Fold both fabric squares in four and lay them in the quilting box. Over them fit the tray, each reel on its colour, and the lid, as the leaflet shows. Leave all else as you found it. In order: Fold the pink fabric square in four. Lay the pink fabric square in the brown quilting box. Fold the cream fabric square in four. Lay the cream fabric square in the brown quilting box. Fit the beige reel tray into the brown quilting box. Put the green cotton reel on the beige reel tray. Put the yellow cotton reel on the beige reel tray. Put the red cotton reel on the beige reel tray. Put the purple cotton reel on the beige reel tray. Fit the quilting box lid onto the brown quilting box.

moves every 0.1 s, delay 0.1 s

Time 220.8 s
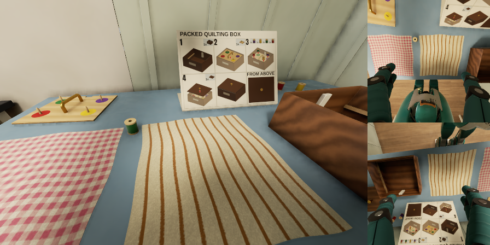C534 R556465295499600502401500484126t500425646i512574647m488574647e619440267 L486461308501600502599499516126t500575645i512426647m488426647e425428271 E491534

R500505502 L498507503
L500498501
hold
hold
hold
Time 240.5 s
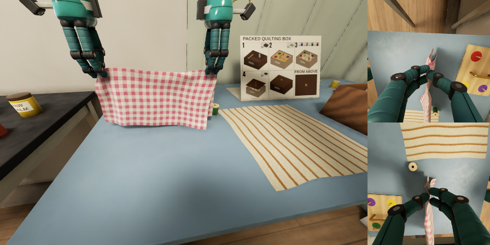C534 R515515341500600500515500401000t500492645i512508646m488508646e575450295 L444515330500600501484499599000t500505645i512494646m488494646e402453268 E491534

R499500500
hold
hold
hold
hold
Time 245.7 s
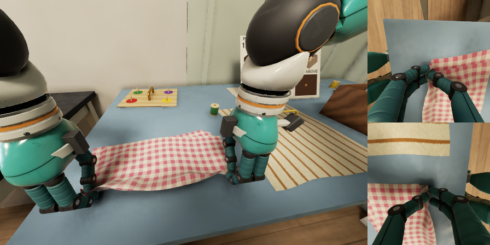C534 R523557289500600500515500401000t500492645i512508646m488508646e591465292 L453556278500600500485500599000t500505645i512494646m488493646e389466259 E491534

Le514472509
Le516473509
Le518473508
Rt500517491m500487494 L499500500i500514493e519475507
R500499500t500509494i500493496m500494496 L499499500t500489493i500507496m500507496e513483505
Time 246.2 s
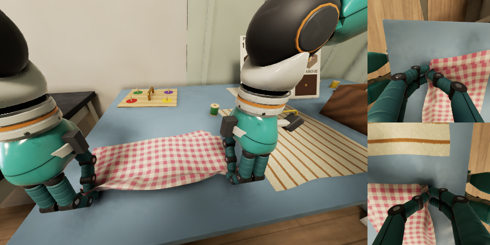C534 R523557289500600500515500401000t500492645i512508646m488508646e591466291 L453557278500600500485500599000t500505645i512494646m488493646e397452264 E491534

Rt500492499i500508500m500509500 Lt500509499i500490500m500491500
R500498500t500478501i500520501m500520501 L500498500t500524500i500480500m500480500
Rt500475502i500524501m500523502 L500497501t500527501i500478501m500477501
R500498500t500481502i500518501m500517501 L500498500i500481501m500481501
R500497500t500492500i500508500m500508500 L500497500t500509500i500490500m500490500
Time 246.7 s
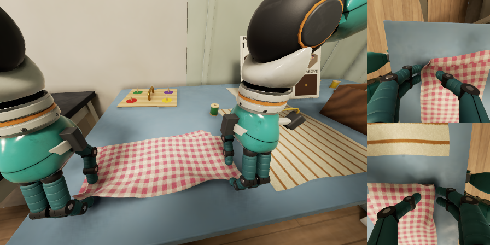C534 R523556289500600500515500401036t500473646i512526647m488526647e591465291 L453556278500600500485500599033t500527646i512476647m488476647e400447265 E491534

R499484500 L500484500
R498471501500499500500 L501471500500498500500m500499500
R493471506500491500500 L506472502501490500500
R487482510500481500500 L510482502500481500500e506488500
R483490514500475500500e483492506 L513489503500475500500e510493504
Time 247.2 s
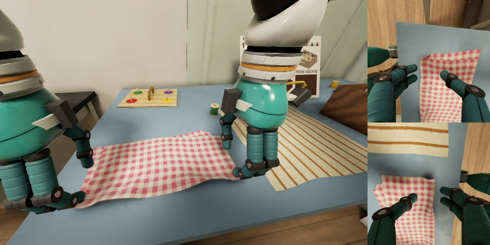C534 R521546291500600500524500403045t500468645i512530647m488531647e591459291 L455546278500600501475499597045t500532646i512469647m488469647e398441263 E491534

R481492516500473500500 L515492504500473500500e511496505
R480493516500473500500 L515494504500473500500e512497506
R480495515500473500500 L514495503500473500500e512498506
R481495515500472500500 L514495503500472500500e511498506
R481493516500472501500 L515494504501472500500e511497505
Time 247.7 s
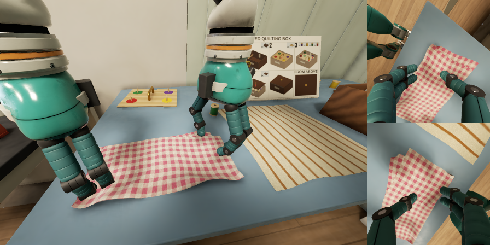C534 R510542299500600500568500427045t500468645i512530647m488531647e582457294 L462542280500600500432500573045t500532646i512469647m488469647e404438265 E491534

R481494515500472501500 L515494503500472500500e512497505
R480494515500473500500 L515493503500473500500e512496504
R480495515500473500500 L515495503500473500500e512498505
R481494516500473500500 L514495503501473500500e512496504
R484495514501476500500 L513495503501476500500e511496503
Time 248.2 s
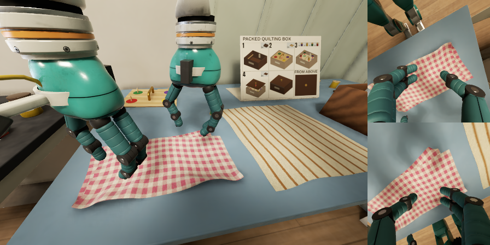C534 R500538307500600499595500469045t500468645i512530647m488531647e572457296 L470539282500600500405500530045t500532646i512469647m488469647e411437268 E491534

R487495511501481501500 L511495502500481499500e509496502
R488497509500484501500 L510498500499484499500e526476500
R486497509500483500500 L510498501500484500500e558450494
R482496509500481500500 L515495505501481501500e575445487
R479499506500485500500 L518496507501484500500e562467488
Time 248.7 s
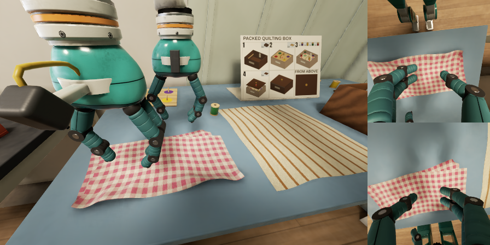C534 R492536312500600500600500505045t500468645i512530647m488531647e564457297 L477536282500600500400500495045t500532646i512469647m488469647e426425268 E491534

R477502502 L521500506501492500500
R479503499500498500500 L518503503
R485502499 L513502502
R492500499 L508500501
hold
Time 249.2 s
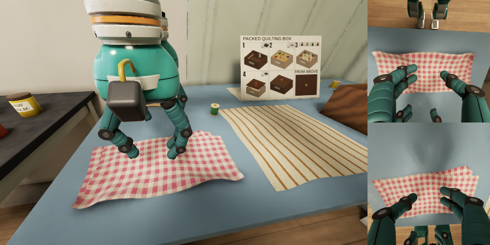C534 R482537313500600499599500515045t500468645i512530647m488531647e554460297 L486537285500600501401500484045t500532646i512469647m488469647e446418266 E491534

hold
hold
hold
hold
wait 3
R500521501501497500500 L502518500500497500500e521506502
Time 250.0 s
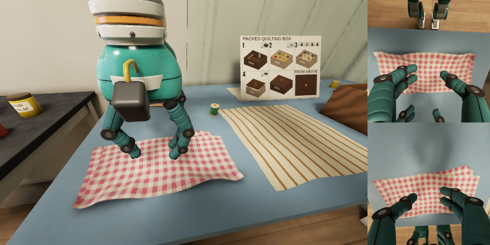C534 R481537313500600500599500515045t500468645i512530647m488531647e553460298 L486537285500600501401500484045t500532646i512469647m488469647e446418266 E491534

R500540501501495500500 L505536500500495500500e538516505
R501544500500495500500 L505541500500496500500e538522507
R500535502500496501500 L504534501500497499500e529520505
R500527501 L501526500e522517503
R499519500 L500518500e517512500
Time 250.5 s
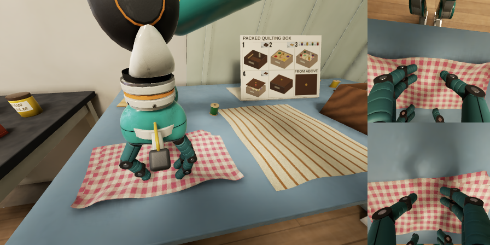C534 R482553313500600500598500522045t500468645i512530647m488531647e551469297 L488552284500600500402500478045t500532646i512469647m488469647e460426269 E491534

R500512499 L500512499
R500508500 L500508499
R500504500
hold
hold
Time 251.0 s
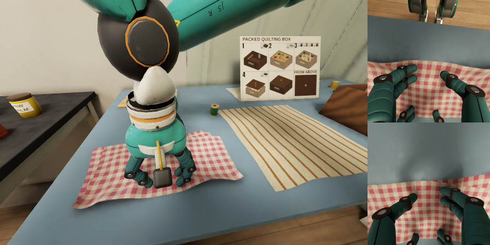C534 R481559314500600500598500522045t500468645i512530646m488531646e550473297 L488559284501600500402501478045t500532646i512469647m488469647e465431269 E491534

L500501501
R500504499 L500502501
L500503500
L500504500
R501503500
Ri500501501 L499503500
R500504500 Li500499501
Lm500499501
Rm500500501
Li500498501m500498501
hold
R500503499t500505500i500496500m500495500 Lt500495500i500504500m500504500
R499503499 L498502500m500505500
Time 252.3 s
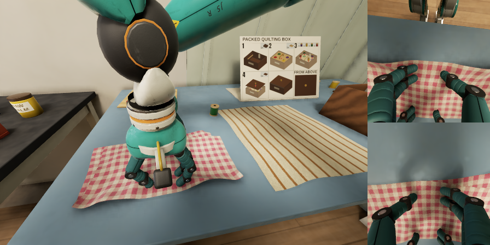C534 R481559314500600501598500522045t500468645i512530646m488531647e549473297 L488559285501600500402501478044t500532645i512470646m488470646e465431269 E491534

R498503499i500495500 L496502500t500495500
R496503499t500505500m500495500 L495503499t500495500i500504500m500505500
R496503499t500505500i500496500m500495500 L495503499t500495500i500504500m500504500
R496502499i500496500 L495503498t500495500m500504500
R497503499t500504500m500495500 L495503499t500495500i500504500m500504500
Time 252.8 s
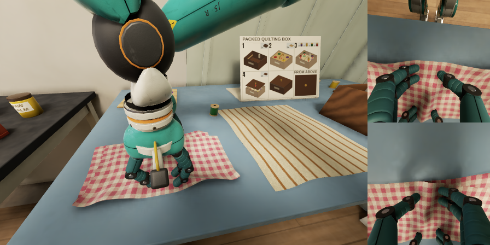C534 R480559314500600501597500522034t500475645i512526646m488526646e548473297 L487559285502600500402502478033t500525645i512474646m488475646e465431269 E491534

R497503499t500504500i500496500m500495500 L495503499t500495500i500504500m500504500
R497503499t500504500 L495503499t500495500m500504500
R496503499t500504500i500496500m500496500 L496503498t500495500i500504500m500504500
R496503499t500504500m500496500 L496503499t500495500
R497503499t500504501i500497501 L496503499t500495500i500503500m500504500
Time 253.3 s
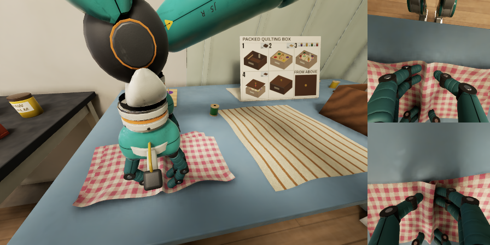C534 R479559313500600500597500522024t500480645i512522646m488521646e547474296 L486559284501600500403501478023t500518645i512478646m488478646e465430269 E491534

R497503499t500504501i500497501m500496501 L495504499t500495500i500503500m500499500
R497504499t500504501i500497501m500496501 L495504498i500503501
R497504499t500505500i500496500m500495500 L495503498t500496501i500503501
R497504499t500505500i500496500m500495500 L496503498t500496501i500503501
R497504499t500506500i500496500m500494500 L496504498t500496500i500504500
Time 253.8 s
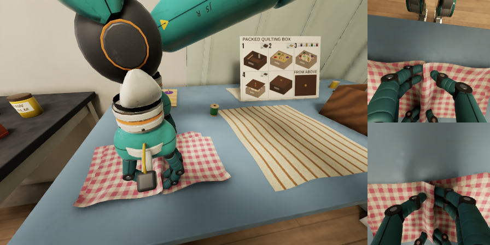C534 R477559313500600500597500522013t500487646i512518646m488517647e546474296 L484559284501600500403501478014t500511645i512481646m488478646e464430269 E491534

R497503499t500505500i500496500 L496504498t500494500i500505500m500499501
R497503499t500505500i500496501m500499500 L496504498t500494500i500501500
Rt500501499i500496500 L497503499t500495500i500499500
Ri500495500 Lt500499499i500501500m500501500
Ri500494499 Lt500492496i500508498m500507498
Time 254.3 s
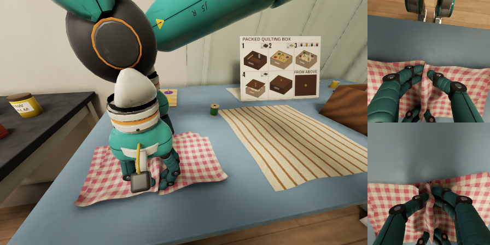C534 R476559313500600500597500522007t500492646i512514647m488516647e545474296 L483559284501600500403501478007t500505646i512483646m488478646e463430269 E491534

Ri500494500 Lt500486492i500513496m500512496
Ri500499499 Lt500482489i500516494m500515495
Rt500509497i500495498m500493498 L499503499t500484491m500512496
Rt500516492i500490495m500488495 Li500513495
R500502500t500520490i500486494m500484494
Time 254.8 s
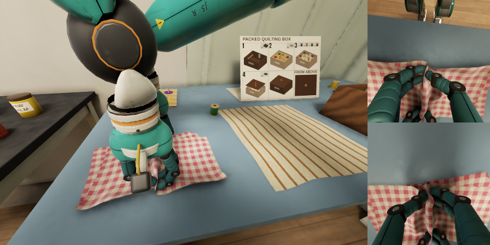C534 R476559312500600500597500522005t500491646i512511646m488515647e545474296 L483559284501600500403501478000t500501644i512486645m488483645e464430269 E491534

hold
hold
hold
R499484500 L500485499e501486493
R499466500 L500466499e497470486
R500454501i500488495 L500455500e490463482
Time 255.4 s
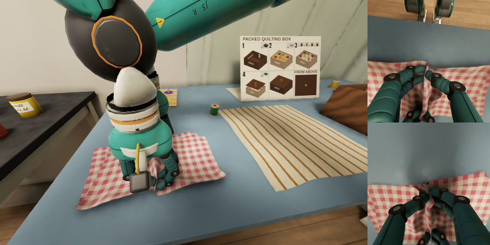C534 R476557312500600500597500522000t500494645i512508645m488511645e545472296 L483557283501600500403501478000t500501644i512486645m488483645e464428268 E491534

R501456499 L500457498e481467484
R500456501 L500456499e478470484
R499458501 L500457500e478472483
R500458501 L500458500499499500500e478475483
R501455501 L502456500e479476481
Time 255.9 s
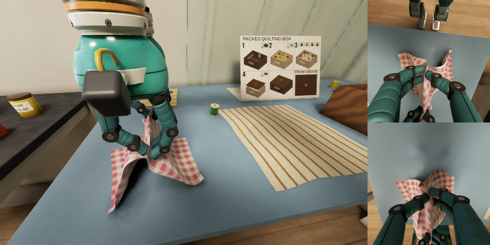C534 R476533312499600500597500522000t500494645i512508645m488511645e549459297 L483533283501600500402501478000t500501644i512486645m488483645e455409259 E491534

R507456501 L506457500e481482484
R511454503500501500500 L511456503500501501500e483484485
R518456504500502500500 L516457504499502501500e488488488
R523455505500503500500 L520455506499503500500e494488487
R526454506500503499500e512485496 L523454506500503500500e500490487
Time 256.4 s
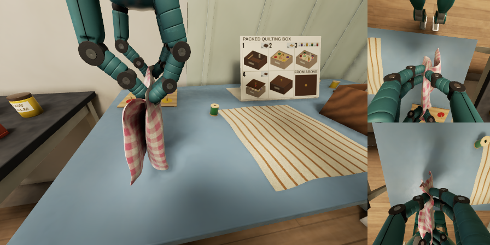C534 R481509313499600500598501521000t500494645i512508645m488511645e555446295 L487509284500600500402500479000t500501644i512486645m488483645e446399249 E491534

R526456505499503499500e521480495 L523457505500503500500
R524461505499503500500 L521461505
R520466504500502500500 L517467505499502500500
R513472503 L513472504
R508485501500501500500 L507485502500501500500
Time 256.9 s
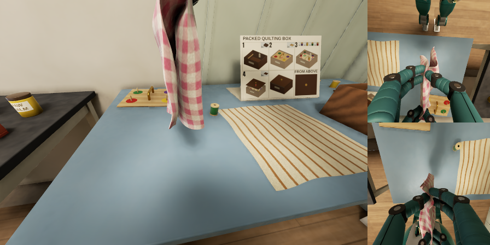C534 R493486316499600501599501516000t500494645i512508645m488510645e565434292 L498486287500600500401500484000t500501644i512486645m488483645e446395244 E491534

R504494501 L503495501
hold
hold
hold
hold
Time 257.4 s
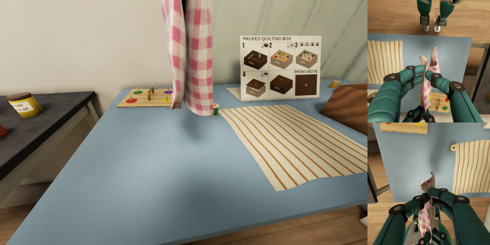C534 R495482316499600501599501515000t500494645i512508645m488510645e567433291 L500482288500600500401500485000t500501644i512486645m488483645e447395244 E491534

L500500500
hold
R500501500
hold
R500501500t500517491
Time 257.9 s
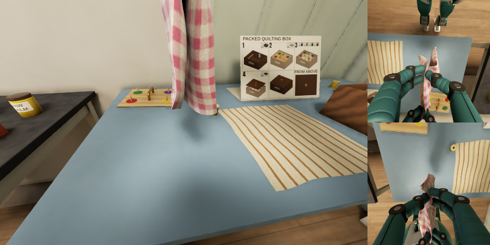C534 R495482316499600501599501515000t500494645i512508645m488510645e567433291 L500482288500600500401500485000t500501644i512486645m488483645e447395244 E491534

hold
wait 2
Rm500489496
hold
B500498500
B500496500
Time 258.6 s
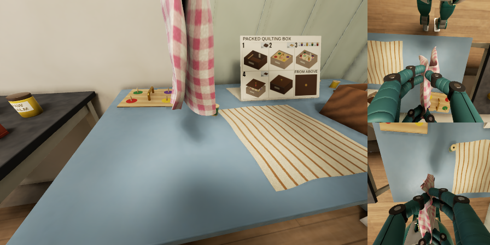C534 R495482316499600501599501515000t500494645i512508645m488510645e567433291 L500482288500600500401500485000t500501644i512486645m488483645e447395244 E491534

Ri500488495 B500494500
B500492500
R500500500 B500489500
B501487500
B501485500
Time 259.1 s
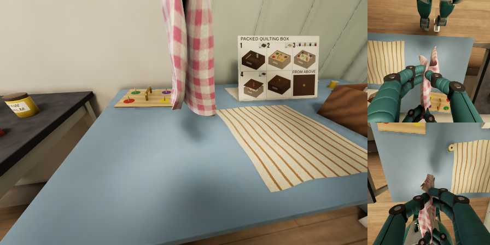C534 R495482316499600501599501515000t500494645i512508645m488510645e567433291 L500482288500600500401500485000t500501644i512486645m488483645e447395244 E491534

B500484500
B500482500
B500480500
B501478500
B501476500
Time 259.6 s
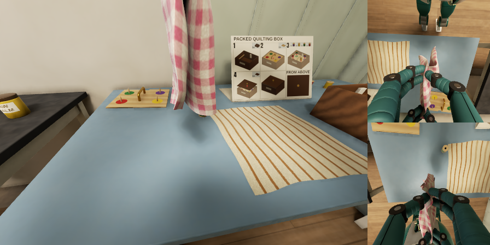C534 R495482316499600501599501515000t500494645i512508645m488510645e567433291 L500482288500600500401500485000t500501644i512486645m488483645e447395244 E491534

B501474500
B500472500
B500471500
B501469500
B501468500
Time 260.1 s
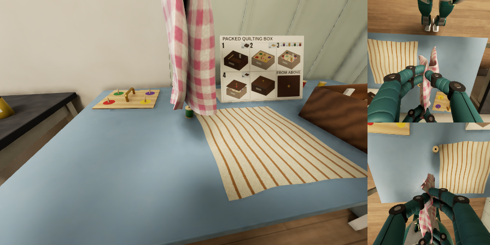C534 R495482316499600500599501515000t500494645i512508645m488510645e567433291 L500482288500600500401500485000t500501644i512486645m488483645e447395244 E491534

B501467500
B501466500
B501464500
B501463500
B501462500
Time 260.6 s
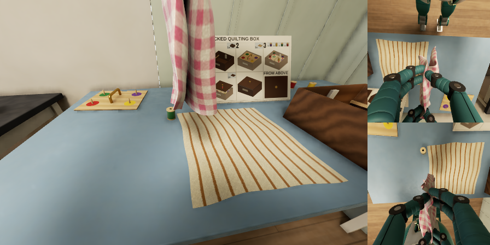C534 R495482316499600501599501515000t500494645i512508645m488510645e567433291 L500482288500600500401500485000t500501644i512486645m488483645e447395244 E491534

B501462500
B501461500
B501460500
B501459500
B501460500
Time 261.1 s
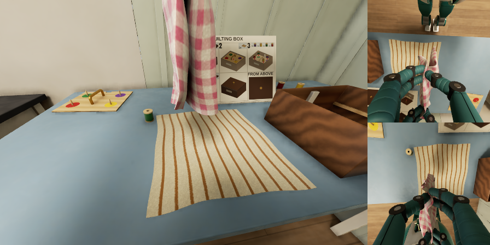C534 R495482316499600500599501515000t500494645i512508645m488510645e569433292 L500482288500600500401500485000t500501644i512486645m488483645e450395244 E491534

B501460500
B501459500
B501458501
B501459501
B501459500
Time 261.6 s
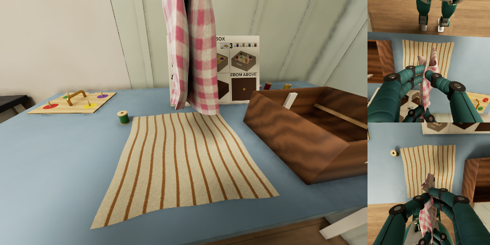C534 R495482316499600500599501515000t500494645i512508645m488510645e567433291 L500482288500600500401500485000t500501644i512486645m488483645e447395244 E491534

B501459499
B500460500
B500461500
B501461500
B501462500
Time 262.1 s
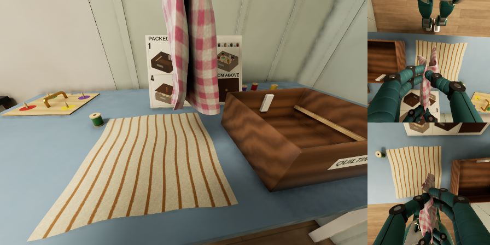C534 R495482316499600500599501515000t500494645i512508645m488510645e567433291 L500482288500600500401500485000t500501644i512486645m488483645e447395244 E491534

B501463500
B501464500
B501464500
B501465500
B501467500
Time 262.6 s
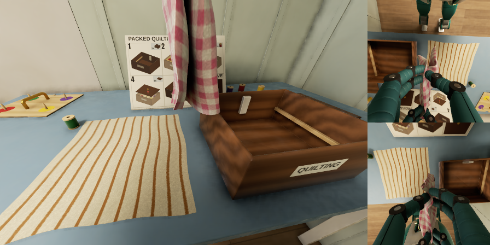C534 R495482316499600500599501515000t500494645i512508645m488510645e567433291 L500482288500600500401500485000t500501644i512486645m488483645e447395244 E491534

B501469500
B501470500
B500471500
B500473500
B501475500
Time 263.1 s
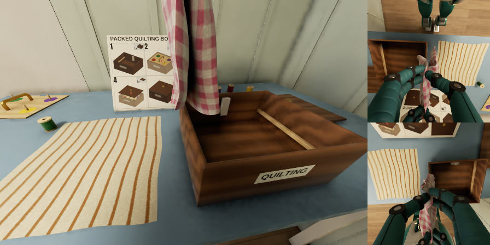C534 R495482316499600500599501515000t500494645i512508645m488510645e567433291 L500482288500600500401500485000t500501644i512486645m488483645e447395244 E491534

B501477500
B501478500
B500480500
B500482500
B500484500
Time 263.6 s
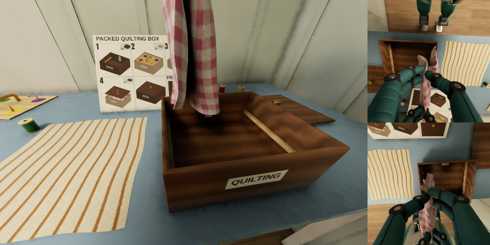C534 R495482316499600500599501515000t500494645i512508645m488510645e567433291 L500482288500600500401500485000t500501644i512486645m488483645e447395244 E491534

B501486501
B501488501
B500490500
B500493499
B500495500
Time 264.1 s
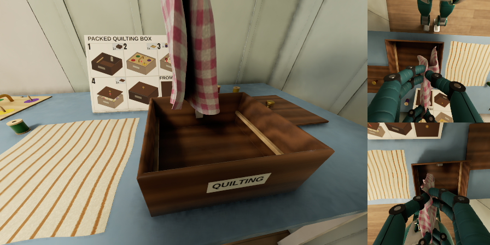C534 R495482316499600500599501515000t500494645i512508645m488510645e567433291 L500482288500600500401500485000t500501644i512486645m488483645e447395244 E491534

B500497500
hold
hold
hold
hold
